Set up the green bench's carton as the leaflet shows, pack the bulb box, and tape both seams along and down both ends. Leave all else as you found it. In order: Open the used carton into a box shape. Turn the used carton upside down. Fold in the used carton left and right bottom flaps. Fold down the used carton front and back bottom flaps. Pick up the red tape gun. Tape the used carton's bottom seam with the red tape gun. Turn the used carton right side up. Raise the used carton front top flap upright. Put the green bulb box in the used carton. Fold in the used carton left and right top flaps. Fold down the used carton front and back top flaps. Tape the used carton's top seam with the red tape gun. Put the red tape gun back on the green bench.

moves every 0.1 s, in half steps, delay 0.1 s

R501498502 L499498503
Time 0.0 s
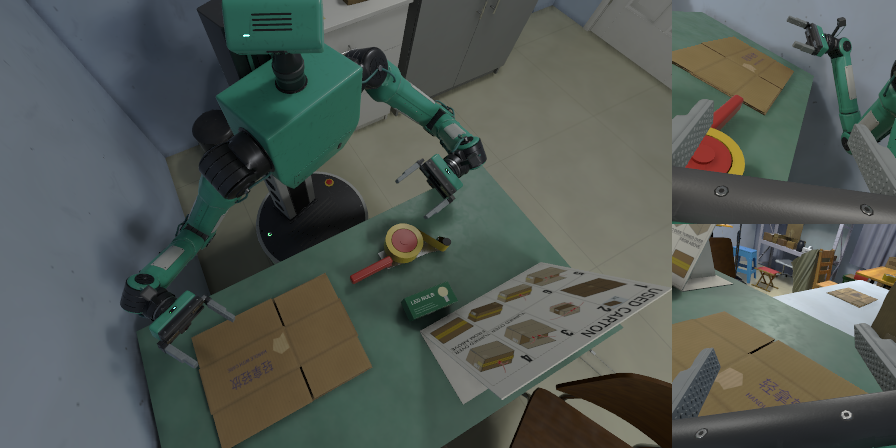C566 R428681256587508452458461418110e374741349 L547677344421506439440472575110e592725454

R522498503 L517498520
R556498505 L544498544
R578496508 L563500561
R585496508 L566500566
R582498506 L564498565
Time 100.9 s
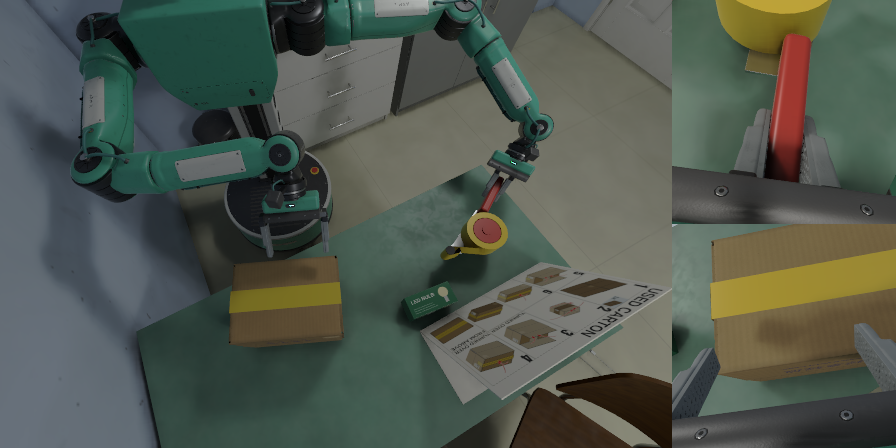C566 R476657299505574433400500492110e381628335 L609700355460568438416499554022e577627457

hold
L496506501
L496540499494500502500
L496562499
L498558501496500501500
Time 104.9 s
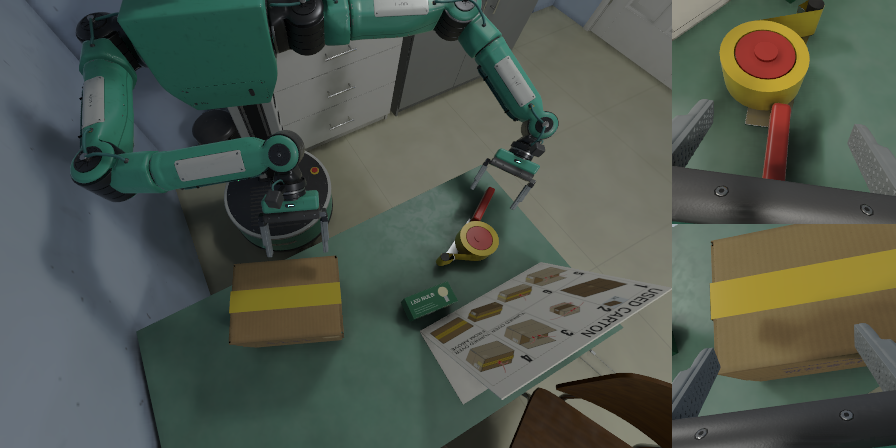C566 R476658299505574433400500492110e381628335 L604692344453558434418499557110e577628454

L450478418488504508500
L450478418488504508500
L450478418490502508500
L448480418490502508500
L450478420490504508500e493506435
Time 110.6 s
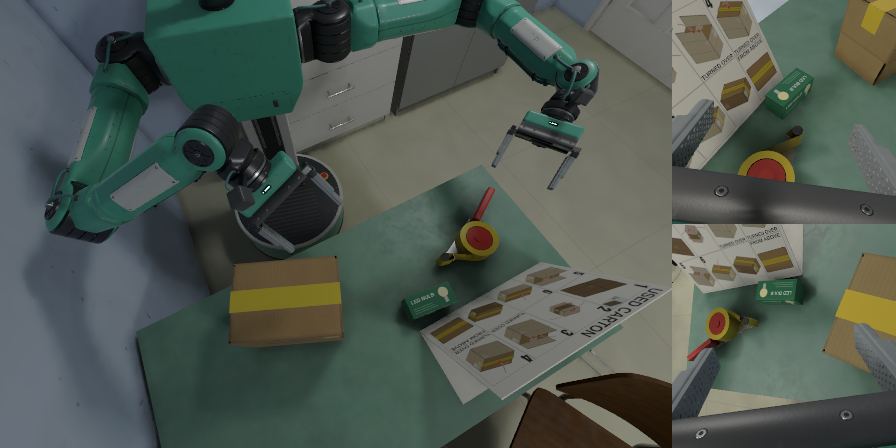C566 R486620301568570478434545439110e371632312 L592638340451543424420512559110e589626469

R464460518513470481500 L394484497486508521500
R462458519514472479500 L391492488485508524500
R460458520515472480500 L390498486485508524500
R460458520513472481500 L392498485485508524500
R461458521513470481500 L393496487485506524500
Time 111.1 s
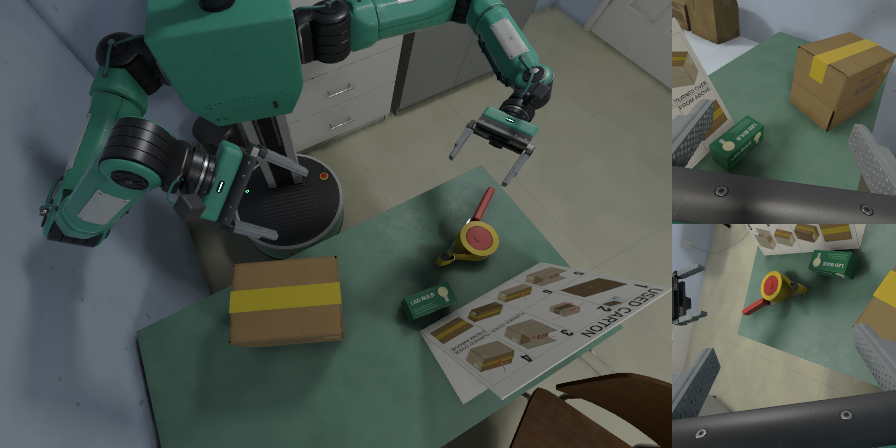C566 R476609306582557507462563432110e363640313 L563637336438520424423504563110e588627471

R461456521513470481500 L393496487484506522500
R459456522513472481500 L391498488484508522500
R458456520513472481500 L394502485486508521500
R458456520512470479500 L397512482487506519500
R456456521512470479500 L403524475489506516500
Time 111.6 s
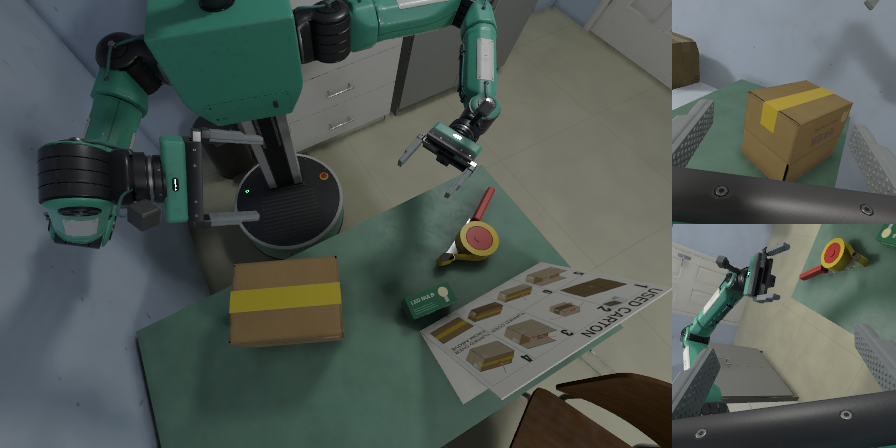C566 R465597311585538536494575434110e363646314 L535638332432497427427497568110e591628463

R456456521515472480500 L416542469493504511500
R456456521513472481500 L430562462497502503500e514490403
R452462520510472480500e520520504 L443574460499502498500e508490398
R447474518508474479500 L451580459500502494500
R448514509497488480500 L456582456501502491500
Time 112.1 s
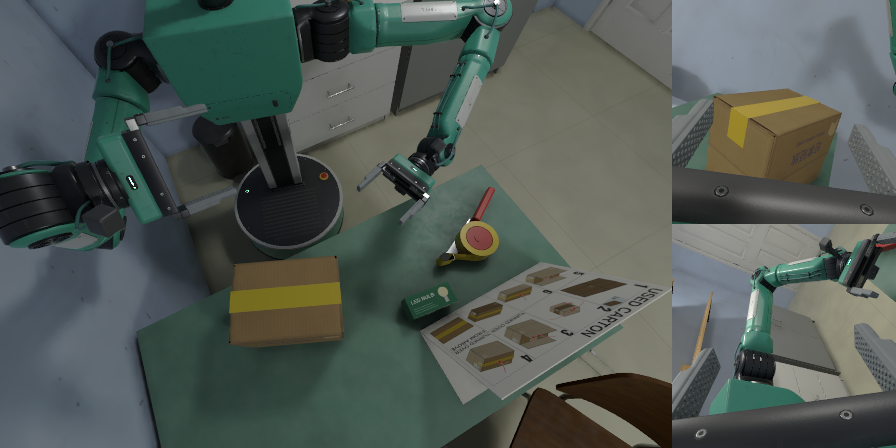C566 R454588315579519558522580444110e366652316 L518653322430492429429496570110e594627438

R456554500485506482500 L456582456502500493500
R466578492479518486500 L454584456502500493500
R477582489477524493500 L454582456504502492500
R487584487478528497500 L456582456504502492500e480554427
R489586487478528497500 L460578461502500493500e477568442
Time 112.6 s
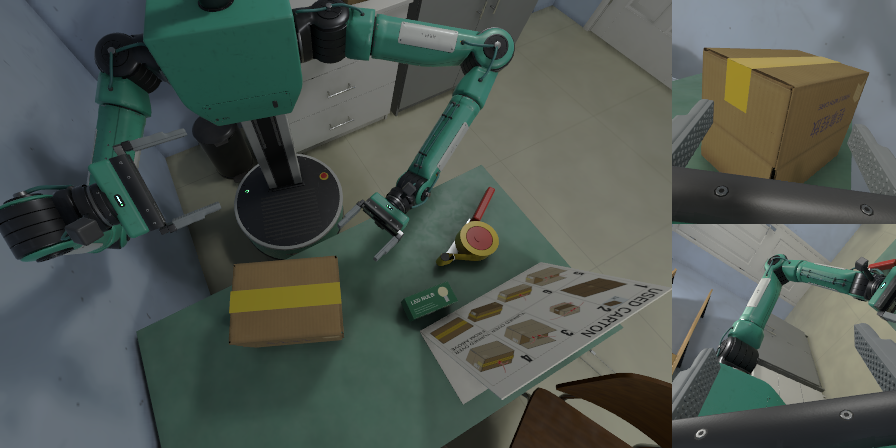C566 R445607313588518543522565427110e352669324 L505679307429499430430499571110e590637415

R487584485476528497500 L475548477e483550468
R485582486475528496500e455562555
R485582488477528495500e459564560 L499498503
R485584486478528497500e460562564
R484582484478530497500
